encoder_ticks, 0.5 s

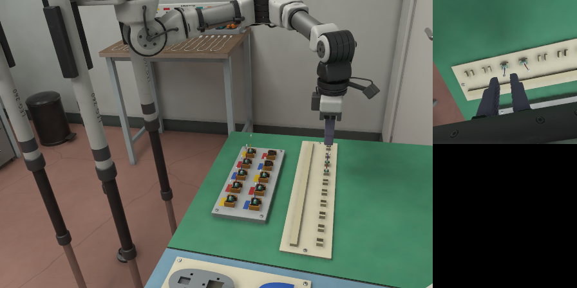R joints -38 95 95 100 86 84 119, 749 -103 886, 0 0 -100, 0 -100 0, 18. Torso joints 635. Base. Camera 752 -934 1346, -29 82 -50, 95 29 -8
1616,3133,3134,3181,3025,3001,3401,18,635,0,0,2048

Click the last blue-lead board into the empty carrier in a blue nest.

1618,3119,3151,3179,3043,2986,3400,18,635,0,0,2048
